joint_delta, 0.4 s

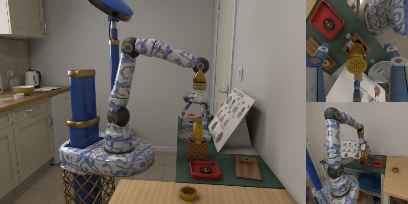R joints -4 7 9 104 -1 70 -112, 439 85 168, 0 0 -100, -59 81 0, 142, tips 0 -79 148, 69 40 147, -69 39 147. Torso joints 458. Base. Camera 716 -934 468, -44 88 -20, 89 45 0

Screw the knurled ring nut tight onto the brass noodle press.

R501494499486501520502490t500509499i495497499m507496499
